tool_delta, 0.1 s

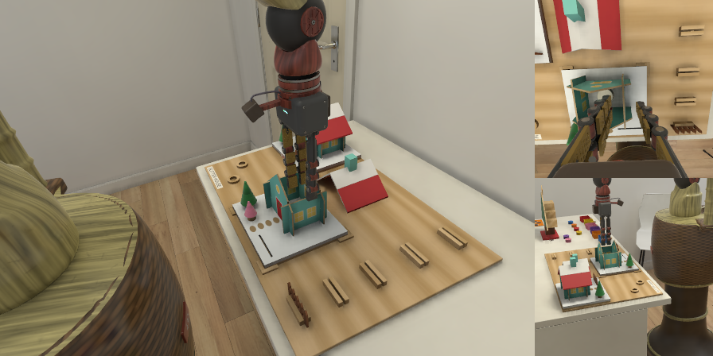R 32 344 473, 0 100 1, 38 0 -92, 40. Camera 475, -6 57 82, 99 11 0

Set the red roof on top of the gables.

R515493464500500516500
